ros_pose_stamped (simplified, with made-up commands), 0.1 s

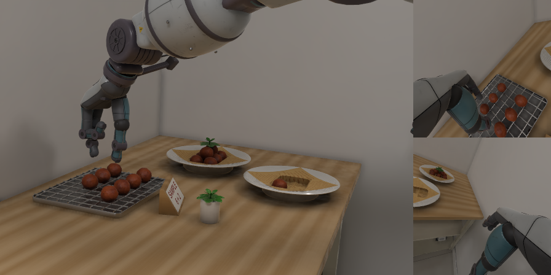R 505 63 141, 0 0 -100, 100 0 0, 119, tips 21 -14 152, 30 130 154, 6 130 155. L 745 813 97, -7 0 -100, -94 -33 7, 31, tips 21 -23 153, 22 -93 155, 9 -54 93. Base. Camera -319 1208 384, 84 -50 -22, -50 -86 6
right_pose: {position: {x: 0.5048, y: 0.0633, z: 0.1412}, orientation: {x: 0.707, y: 0.707, z: 0.000, w: 0.000}}
right_gripper: {position: 0.1190}
right_thumb: {thumb_x: 0.0213, thumb_y: -0.0136, thumb_z: 0.1519}
right_index: {index_x: 0.0299, index_y: 0.1296, index_z: 0.1536}
right_middle: {middle_x: 0.0057, middle_y: 0.1302, middle_z: 0.1545}
left_pose: {position: {x: 0.7451, y: 0.8127, z: 0.0968}, orientation: {x: 0.816, y: -0.577, z: -0.028, w: 0.022}}
left_gripper: {position: 0.0306}
left_thumb: {thumb_x: 0.0214, thumb_y: -0.0227, thumb_z: 0.1534}
left_index: {index_x: 0.0216, index_y: -0.0931, index_z: 0.1545}
left_middle: {middle_x: 0.0087, middle_y: -0.0543, middle_z: 0.0925}
base: {forward: 0.0000, left: 0.0000, turn_left: 0.000}

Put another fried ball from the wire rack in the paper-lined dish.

right_pose: {position: {x: 0.5046, y: 0.0632, z: 0.1413}, orientation: {x: 0.707, y: 0.707, z: 0.000, w: 0.000}}
left_pose: {position: {x: 0.7550, y: 0.8357, z: 0.0851}, orientation: {x: 0.851, y: -0.524, z: -0.011, w: 0.005}}
left_gripper: {position: 0.0302}
left_thumb: {thumb_x: 0.0215, thumb_y: -0.0226, thumb_z: 0.1534}
left_index: {index_x: 0.0217, index_y: -0.0928, index_z: 0.1545}
left_middle: {middle_x: 0.0087, middle_y: -0.0544, middle_z: 0.0927}
base: {forward: 0.0001, left: 0.0000, turn_left: 0.000}
